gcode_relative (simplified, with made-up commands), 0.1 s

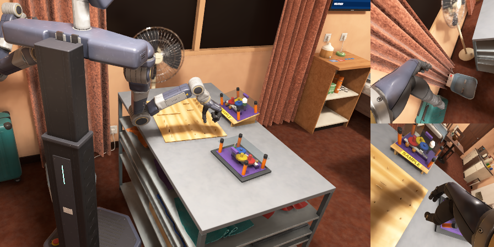R 383 -482 118, 0 0 -100, 65 -76 0, 38, tips 15 20 124, 23 73 126, 7 73 126, -10 40 66, -21 39 59. L 367 495 325, 0 0 -100, -100 0 0, 96, tips 15 12 123, 21 -106 124, 4 -106 125, -13 -107 122, -28 -104 102. Base. Camera -1013 -669 924, 84 19 -52, 28 -96 10

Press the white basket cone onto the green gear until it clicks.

T1 G91 G1 X18.0 Y14.2 Z-1.9 A-0.1 B0.1 C1.0 S37.5
